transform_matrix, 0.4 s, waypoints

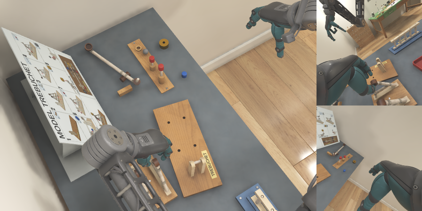R 456 56 295, 0 0 -100, 100 0 0, 96, tips 15 -12 123, 24 105 124, 6 106 125, -10 40 66. L 371 460 170, 0 0 -100, 1 100 0, 27, tips 15 -26 124, 23 -68 125, 7 -68 125, -10 -40 66. Base. Camera 64 598 1108, 41 -22 -89, -53 -85 -4
right matrix: 0.000 1.000 0.000 0.456 1.000 0.000 0.000 0.056 0.000 0.000 -1.000 0.295; gripper: 0.096; thumb: 0.015 -0.012 0.123; index: 0.024 0.105 0.124; middle: 0.006 0.106 0.125; ring: -0.010 0.040 0.066
left matrix: -1.000 0.011 -0.003 0.371 0.011 1.000 0.000 0.460 0.003 0.000 -1.000 0.170; gripper: 0.027; thumb: 0.015 -0.026 0.124; index: 0.023 -0.068 0.125; middle: 0.007 -0.068 0.125; ring: -0.010 -0.040 0.066
base: 0.000 0.000 0.000

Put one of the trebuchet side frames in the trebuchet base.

right matrix: -0.001 1.000 0.000 0.456 1.000 0.001 0.000 0.056 0.000 0.000 -1.000 0.295; middle: 0.005 0.106 0.125
left matrix: -1.000 0.011 -0.003 0.373 0.011 1.000 0.000 0.459 0.003 0.000 -1.000 0.150; gripper: 0.021; thumb: 0.015 -0.028 0.124; index: 0.023 -0.066 0.125; middle: 0.006 -0.066 0.125
